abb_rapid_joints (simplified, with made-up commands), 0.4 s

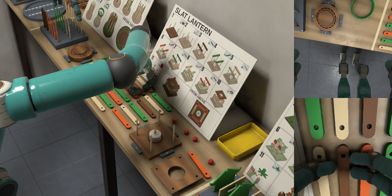R joints 117 50 -92 74 100 -76 -126, 617 -147 5, 0 0 -100, -99 12 0, 19, tips 0 -18 129, 12 18 131, -12 17 131. L joints 136 61 -75 91 -67 104 -27, 509 130 263, 0 0 -100, 0 -100 0, 126, tips 0 75 145, 12 -74 147, -12 -74 147. Torso joints 359. Base. Camera -110 -1078 953, 49 60 -64, 77 -63 0
T_ROB_R: MoveAbsJ [117.0,50.3,-92.0,73.6,100.3,-76.2,-125.9], v10, fine, tool0;
T_ROB_R: g_MoveTo 18.9;
T_ROB_R: Set_thumb [0.0,-18.4,129.0];
T_ROB_R: Set_index [11.5,17.7,131.0];
T_ROB_R: Set_middle [-11.5,17.5,130.7];
T_ROB_L: MoveAbsJ [135.9,61.2,-74.6,90.6,-67.3,104.0,-27.0], v10, fine, tool0;
T_ROB_L: g_MoveTo 126.1;
T_ROB_L: Set_thumb [0.0,75.1,145.4];
T_ROB_L: Set_index [11.5,-74.1,146.5];
T_ROB_L: Set_middle [-11.5,-74.1,146.5];
Set_torso [359.3];
Set_base [0.0,0.0,0.0];

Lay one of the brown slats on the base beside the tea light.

T_ROB_R: MoveAbsJ [116.8,50.2,-92.0,73.4,100.4,-76.2,-126.1], v10, fine, tool0;
T_ROB_R: g_MoveTo 7.9;
T_ROB_R: Set_thumb [0.0,-13.5,130.0];
T_ROB_R: Set_index [11.5,10.4,131.0];
T_ROB_R: Set_middle [-11.5,10.8,130.7];
T_ROB_L: MoveAbsJ [135.9,61.2,-74.6,90.5,-67.3,104.0,-27.0], v10, fine, tool0;
